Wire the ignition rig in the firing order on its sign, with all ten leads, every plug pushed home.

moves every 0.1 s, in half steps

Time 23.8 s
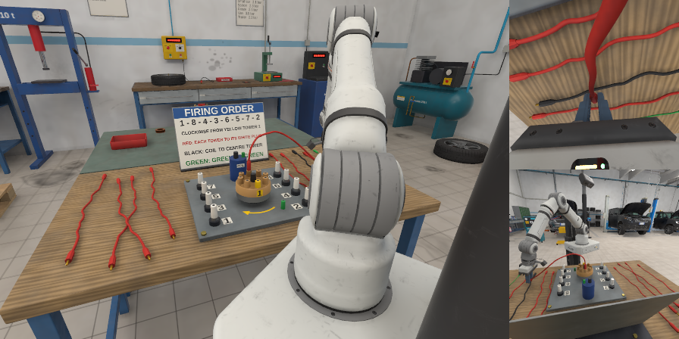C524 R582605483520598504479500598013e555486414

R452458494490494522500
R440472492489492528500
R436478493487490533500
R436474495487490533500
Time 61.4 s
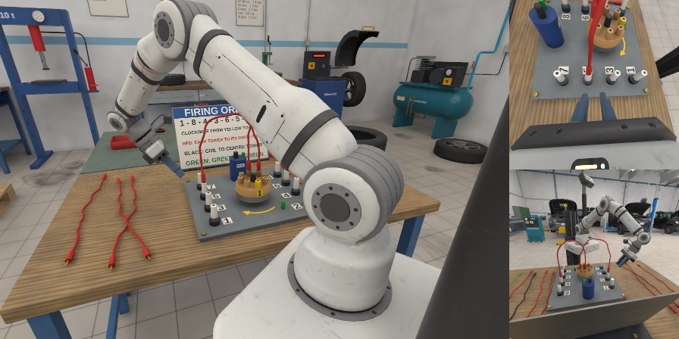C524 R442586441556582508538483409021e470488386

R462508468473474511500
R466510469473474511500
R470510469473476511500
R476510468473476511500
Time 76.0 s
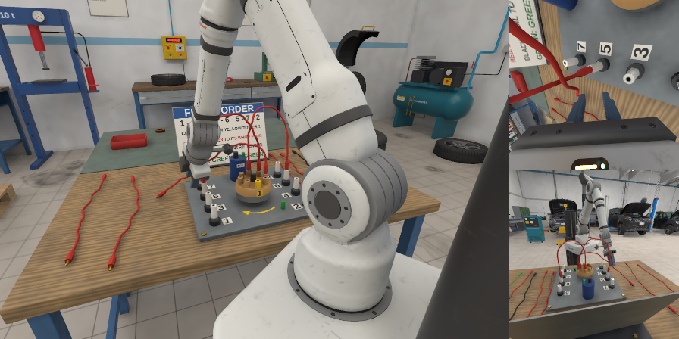C524 R450590439469583547538556426031e498460377

R443512520474524515500
R443510524474526515500
R447508525476526514500
R450508527476526514500
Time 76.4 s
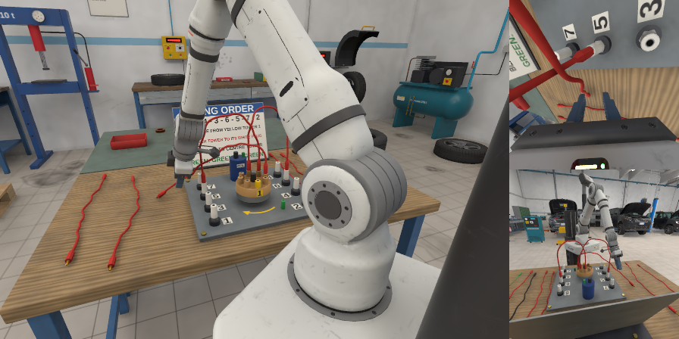C524 R439593444468587537516543411031e493465382

R450508527476526514500
R448510527474526517500
R446514527476526516500
R451518524478522514500
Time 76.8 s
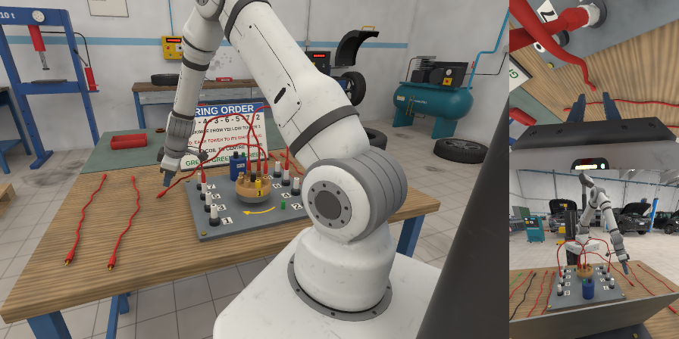C524 R428596450464589527494527404031e489472387

R461520519484516511500
R474518515489510508500
R485514507495506505500
R492508503
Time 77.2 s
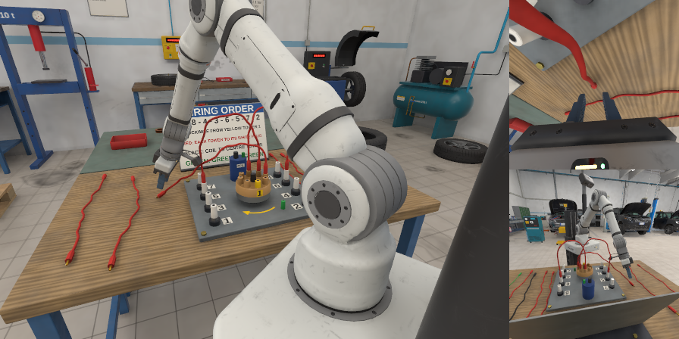C524 R422600452461589523486519403031e486478392

R498504500
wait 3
R500498500
hold
hold
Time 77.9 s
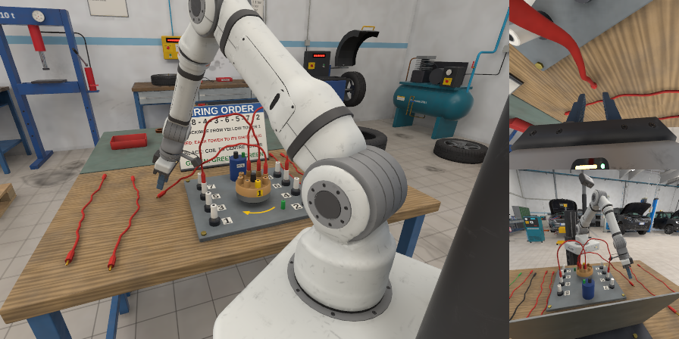C524 R422600453461589523486519403031e485478392

hold
R496504503491504493500
R493512505483510485500
R493520509481514481500
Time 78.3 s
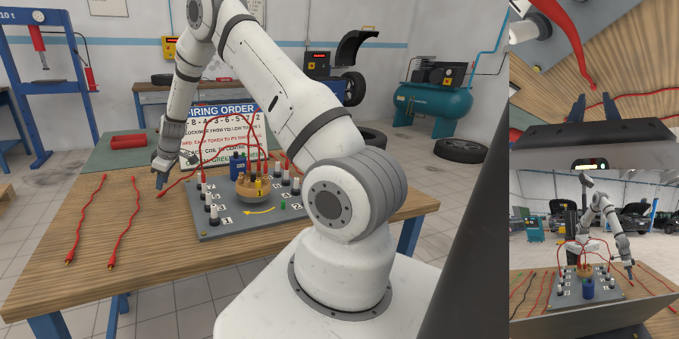C524 R421601453468593517483513402031e484480393

R493522507479514481500
R493524507479514481500
R491528508481512483500
R493534505488508488500
